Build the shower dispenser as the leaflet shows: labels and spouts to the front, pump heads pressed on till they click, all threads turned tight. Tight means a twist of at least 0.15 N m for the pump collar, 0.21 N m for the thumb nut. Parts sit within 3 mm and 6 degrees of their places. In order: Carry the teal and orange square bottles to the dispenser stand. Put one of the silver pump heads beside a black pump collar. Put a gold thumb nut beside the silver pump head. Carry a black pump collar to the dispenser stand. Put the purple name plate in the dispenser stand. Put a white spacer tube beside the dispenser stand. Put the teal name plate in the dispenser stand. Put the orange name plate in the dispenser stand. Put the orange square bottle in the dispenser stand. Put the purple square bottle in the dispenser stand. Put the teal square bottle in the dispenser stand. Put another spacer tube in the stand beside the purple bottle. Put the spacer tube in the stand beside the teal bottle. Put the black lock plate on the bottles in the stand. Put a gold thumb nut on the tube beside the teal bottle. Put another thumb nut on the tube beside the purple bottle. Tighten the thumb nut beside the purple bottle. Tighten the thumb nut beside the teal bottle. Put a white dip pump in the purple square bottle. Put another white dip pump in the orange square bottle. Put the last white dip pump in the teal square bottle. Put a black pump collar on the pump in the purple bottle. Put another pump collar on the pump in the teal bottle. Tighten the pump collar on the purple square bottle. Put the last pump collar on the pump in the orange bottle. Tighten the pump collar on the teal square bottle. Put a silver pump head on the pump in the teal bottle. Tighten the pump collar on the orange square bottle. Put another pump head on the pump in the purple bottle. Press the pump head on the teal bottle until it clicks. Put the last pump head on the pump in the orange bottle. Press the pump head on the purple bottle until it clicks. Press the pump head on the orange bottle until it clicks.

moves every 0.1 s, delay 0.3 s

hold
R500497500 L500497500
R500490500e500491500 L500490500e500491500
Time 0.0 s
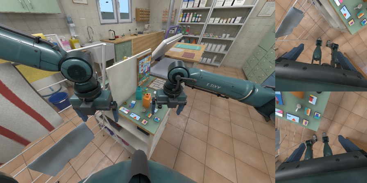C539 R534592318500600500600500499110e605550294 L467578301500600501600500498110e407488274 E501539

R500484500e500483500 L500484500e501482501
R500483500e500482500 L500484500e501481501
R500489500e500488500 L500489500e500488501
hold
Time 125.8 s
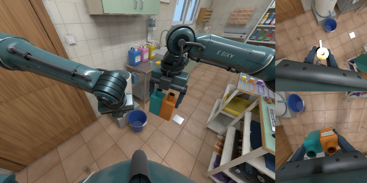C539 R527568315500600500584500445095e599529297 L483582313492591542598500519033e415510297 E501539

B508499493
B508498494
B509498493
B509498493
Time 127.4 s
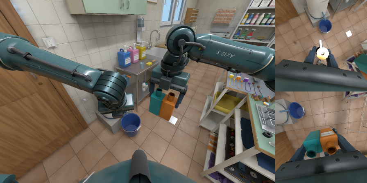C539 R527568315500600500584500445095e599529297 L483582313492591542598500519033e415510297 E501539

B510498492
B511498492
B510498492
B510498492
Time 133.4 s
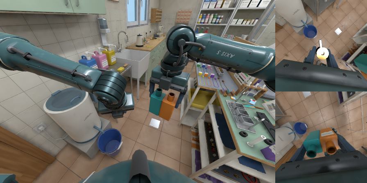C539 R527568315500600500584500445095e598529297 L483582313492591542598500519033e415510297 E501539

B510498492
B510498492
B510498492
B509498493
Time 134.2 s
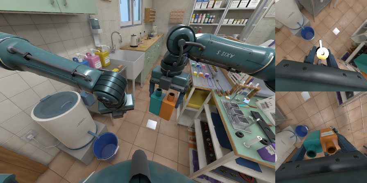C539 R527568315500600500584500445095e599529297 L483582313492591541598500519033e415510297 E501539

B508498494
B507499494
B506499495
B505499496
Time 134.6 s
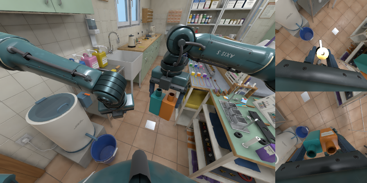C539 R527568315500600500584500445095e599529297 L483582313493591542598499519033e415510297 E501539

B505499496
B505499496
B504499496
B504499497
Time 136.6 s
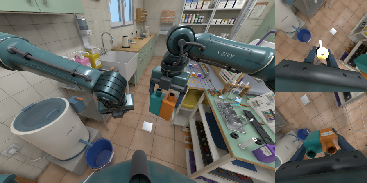C539 R527568315500600500584500445095e599529297 L483582313493591542598499519033e415510297 E501539

B510498492
B510498492
B510498492
B510498492
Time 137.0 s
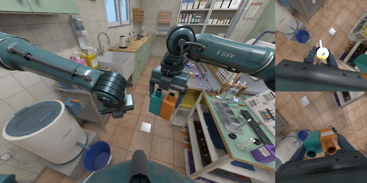C539 R527568315500600500584500445095e599529297 L483582313493591542598499519033e415510297 E501539

B510498493
B509498493
B508499494
B507499494
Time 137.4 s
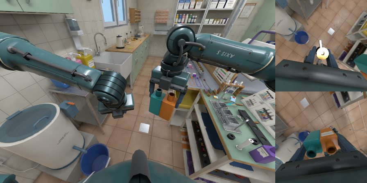C539 R527568315500600500584500445095e599529297 L483582313493591542598500519033e415510297 E501539

B506499495
B505499496
B503499497
B502499498
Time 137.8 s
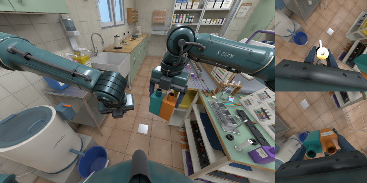C539 R527568315500600500584500445095e599529297 L483582313493591542598499519033e415510297 E501539

hold
B505499496
B512498490
B516497487
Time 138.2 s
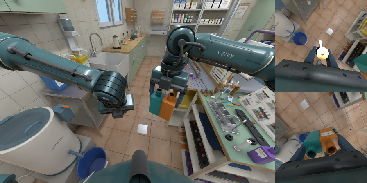C539 R527568315500600500584500445095e599529297 L483582313492591542598500519033e415510298 E501539

B511498492
hold
B500500500
B501500499
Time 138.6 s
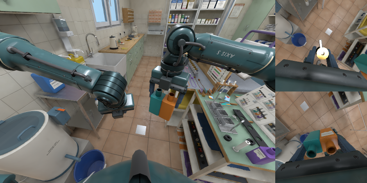C539 R527568314500600500584500445095e598529296 L483582313492591541598500519033e415510296 E501539

hold
B503499498
B503499497
B504499497
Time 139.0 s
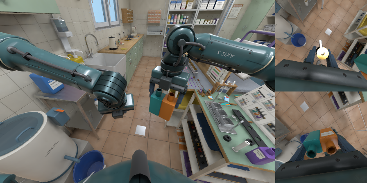C539 R527568315500600500584500445095e599529297 L483582313493591542598499519033e415510298 E501539

B504499496
B505499496
B506499496
B506499495
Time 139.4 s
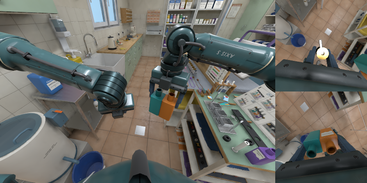C539 R527568315500600500584500445095e599529297 L483582313493591542598499519033e415510297 E501539

B507499495
B507499494
B507498494
B508498494
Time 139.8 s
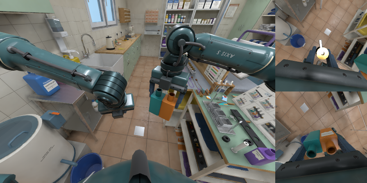C539 R527568315500600500584500445095e599529297 L483582313493591542598499519033e415510298 E501539

B509498494
B509499493
B509498492
B509498492
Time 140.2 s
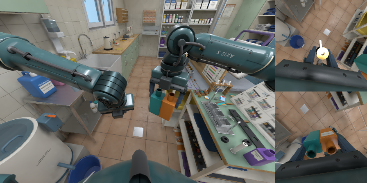C539 R527568315500600500584500445095e599529297 L483582313492591542598500519033e415510297 E501539

B509498492
B510498492
B510498492
B510498492
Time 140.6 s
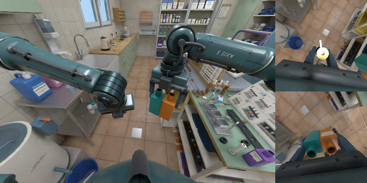C539 R527568315500600500584500445095e598529297 L483582313492591542598500519033e415510297 E501539

B511498492
B511498492
B511498491
B510498491
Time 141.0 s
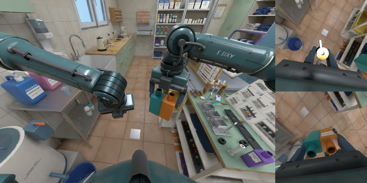C539 R527568315500600500584500445095e599529297 L483582313492591542598500519033e415510297 E501539

B511498492
B511498492
B511498491
B510498491
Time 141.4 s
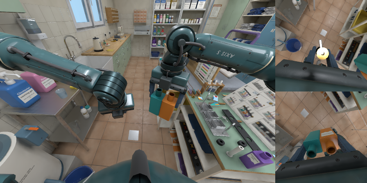C539 R527568315500600500584500445095e599529297 L483582313492591542598500519033e415510297 E501539

B510498492
B510498492
B510498492
B510498492
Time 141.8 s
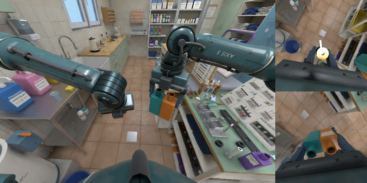C539 R527568315500600500584500445095e599529297 L483582313492591542598500519033e415510297 E501539

B510498493
B509498493
B509498493
B508498493
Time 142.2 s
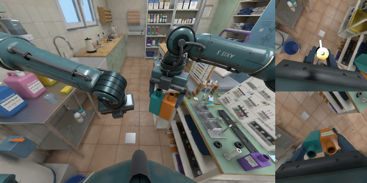C539 R527568315500600500584500445095e599529297 L483582313492591542598500519033e415510297 E501539

B508498493
B508498494
B507499494
B506499495
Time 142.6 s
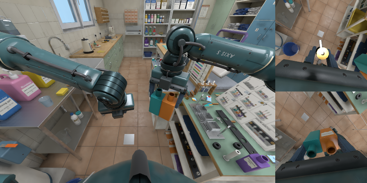C539 R527568315500600500584500445095e599529297 L483582313492591542598500519033e415510297 E501539

B506499495
B506499496
B506499496
B505499496
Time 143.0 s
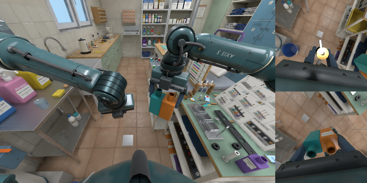C539 R527568315500600500584500445095e599529297 L483582313493591542598499519033e415510297 E501539

B504499496
B503499497
B503499498
hold
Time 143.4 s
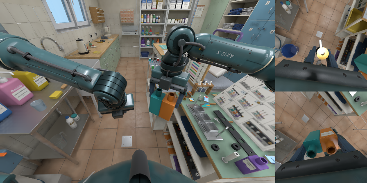C539 R527568315500600500584500445095e599529297 L483582313493591542598500519033e415510297 E501539

B501500499
hold
B502500498
B510498492
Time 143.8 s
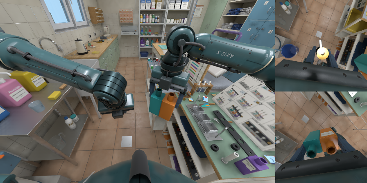C539 R527568315500600500584500445095e599529297 L483582313492591541598500519033e415510297 E501539

B523495482
B533493474
B533493474
B522495483
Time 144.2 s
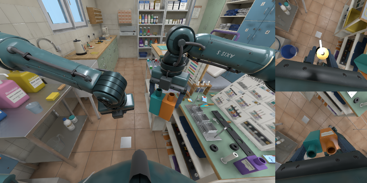C539 R527567315500600501584500445095e599529297 L483581314493590542598499519033e415510297 E501539

hold
hold
hold
hold
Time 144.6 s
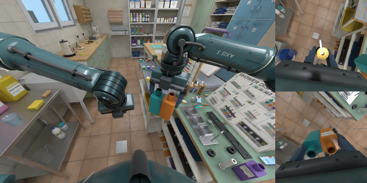C540 R527568314500600500584500445095e598529296 L482582313492591541598500519033e415510296 E501539

hold
hold
hold
hold
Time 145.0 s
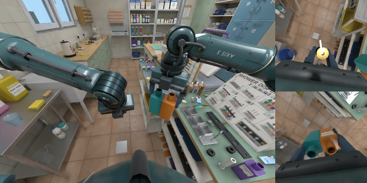C539 R527568315500600500584500445095e599529297 L483582313493591542598499519033e415510297 E501539

hold
R500500500 E491500
E467501
E434502
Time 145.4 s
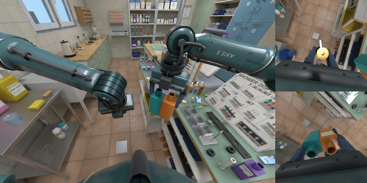C539 R527568315500600500584500445095e599529297 L483582313493591542598499519033e415510298 E501539

E405503
E390503
E394503
E418503
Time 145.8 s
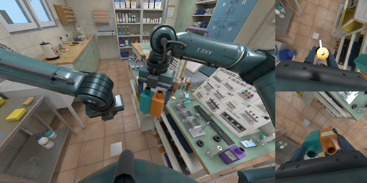C540 R512568318500600500592500460095e586529312 L469582309486591540594499535033e405510282 E491539

hold
hold
hold
hold
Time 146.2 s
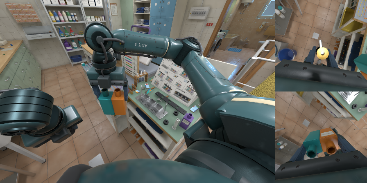C540 R474567314500600500600500502095e543528339 L438581288471591530571499570033e391509237 E467540

hold
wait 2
R500501520500506500500
R500502540500513500500
R503503551500517500500
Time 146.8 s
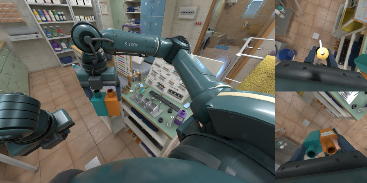C540 R470567313500600500600500506095e538528341 L435581285469591529568499573033e390509233 E464540

R506503553500518500500
R509503554500518500500
R513504553500518500500
R517506552501519500500
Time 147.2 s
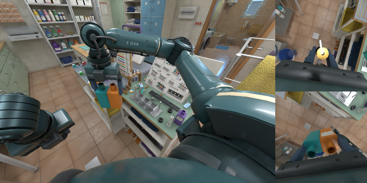C541 R470568327500600500599500490095e543530342 L435581285469591529568499573033e390509232 E464540

R521507551501519500500
R524507549500518500500
R526508547500518500500
R529510545501518500500
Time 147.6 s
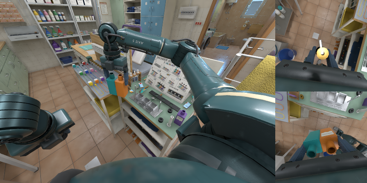C540 R476570350500600500593500463095e549532342 L435581285469591529568499573033e390509232 E464540

R531512544501518500500e514501498
R533514542500518500500
R534516539500518500500
R535520537501518500500
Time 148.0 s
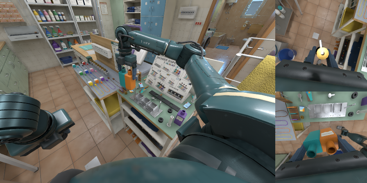C540 R487574371500600500579500439095e555535342 L435581285469591529568499573033e390509232 E464540

R535523534501518500500
R536527531500519500500
R534532527500518500500
R530538523500518500500
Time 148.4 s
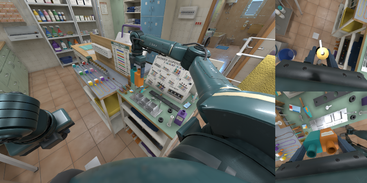C540 R502581389500600500559500419095e560536341 L435581285469591529568499573033e390509232 E464540

R526542517500518500500
R518544511501517500500
R511540505501518500500
R504524502500528500500
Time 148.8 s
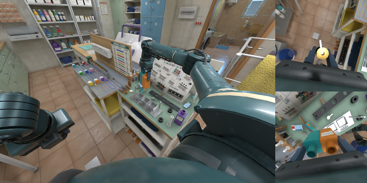C540 R516595401500600499535500406095e562542341 L435581285469591529568499573033e390509232 E464540

R501507500500540500500
R499499500500546500500
R500499500499548500500
R500499500499548500500
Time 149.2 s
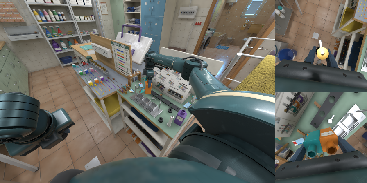C541 R522612404500600500502500400095e562548340 L435581285469591529568500573033e390509232 E464540

R500499500500548500500
R500499499500548500500
R500500499499548500500
R500500500499548500500e498497501
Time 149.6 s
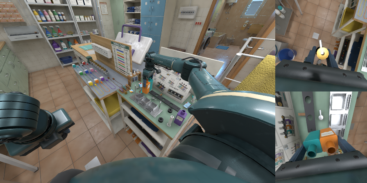C540 R522612404500600500436500423095e562549340 L435581285469591529568500574033e390509232 E464540

R500500500499548500500
R500499500500548500500
R500499500500548500500
R500499500500547500500
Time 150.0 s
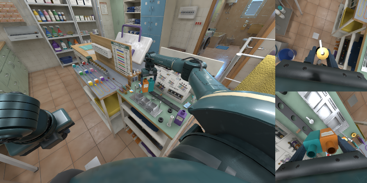C540 R522612404500600500401500485095e562548340 L435581285469591529568500573033e390509232 E464540

R500500500499545500500
R500500500499528500500
hold
hold
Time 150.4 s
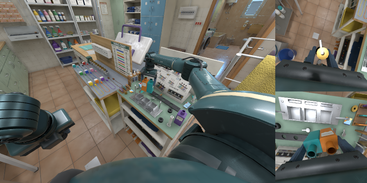C540 R522612404500600500416499554095e563548340 L435581285469591529568500573033e390509232 E464540

R500499500500500500500
R500501499
R499512496
R498524493
R498529494
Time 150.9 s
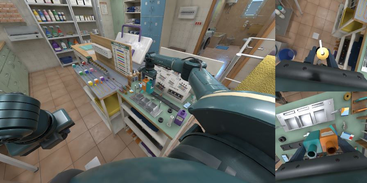C540 R522612404500600500431500573095e562549341 L435581285469591529568500573033e390509233 E464540

R499526498
R500521500
R500515500
R500508500
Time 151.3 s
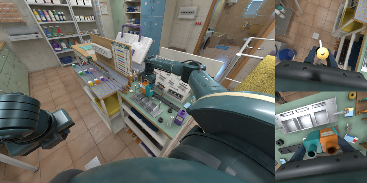C540 R521620402500600500431500573095e563552340 L435581285469591529568500573033e390509232 E464540

hold
hold
hold
R500502500500500500511
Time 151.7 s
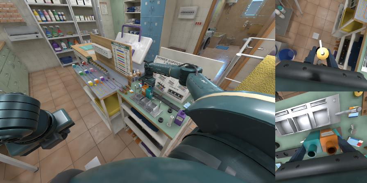C540 R521627402500600500431500573096e561555340 L435581285469591529568499573033e390509233 E464540

hold
hold
hold
R500491500
R500476500
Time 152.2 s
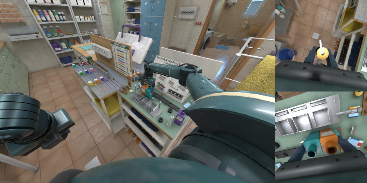C540 R521628402500600500431500573105e561555340 L435581285469591529568499573033e390509233 E464540

R500466500
R500464499
R500473499500488500500
R500488500500466500500
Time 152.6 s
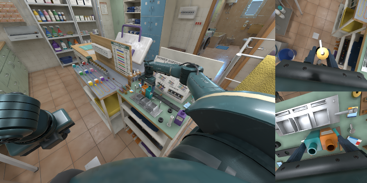C540 R521623402500600500431500573106e562553340 L435581285469591529568500573033e390509232 E464540

R500498501500450500500
R500501500501446500500
R500500499501445500500
R501500500501445500500
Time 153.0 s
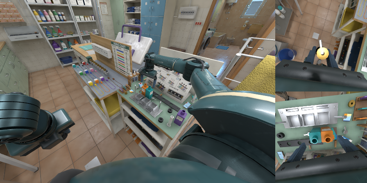C540 R521612402500600500416500555106e564549340 L435581285469591529568499573033e390509233 E464540

R500500500500445500500e499498500
R500501500500445500500
R496490501500454501500
R491473502500469501500
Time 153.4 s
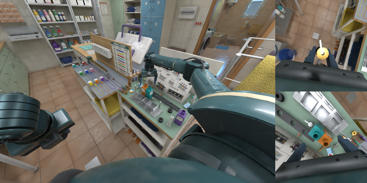C540 R521612402500600500403500476106e565549340 L435581285469591529568499573033e390509233 E464540

R483459498501478500460
R475456491501481500460
R469459483500481500460
R466466476500481500468
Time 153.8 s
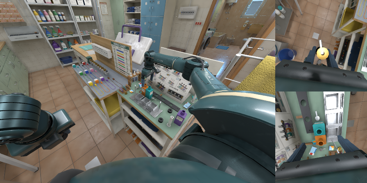C541 R520607402499600500439499421106e563547340 L435582285469591529568500573033e390509233 E464540

R465472470500481500500
R465477465500481500500e494488501
R466481461500481500500
R468484458500481500500
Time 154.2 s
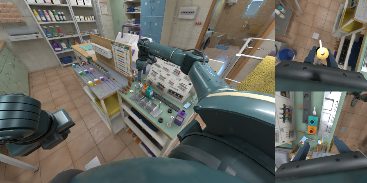C540 R507590396499600500464500407076e560541341 L435582285469591529568500573033e390509233 E464540

R470487456499481500500
R472489454499481500500
R475491452500480500500
R477493451500480500500
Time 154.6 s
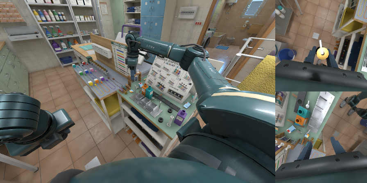C540 R492580379499600501493501400062e558536341 L435581285469591529568500574033e390509233 E464540

R479495450499481500500
R481496449499481500500
R484497448500481500500
R487497447500481500500
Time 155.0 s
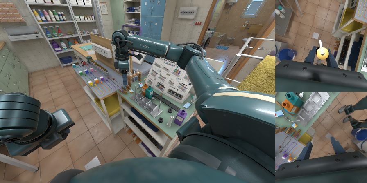C540 R481576358499600500523501403062e554535342 L435581285469591529568500574033e390509233 E464540

R490498448500481500500e486494500
R493499452499483500500
R496500465499488500500
R498500484
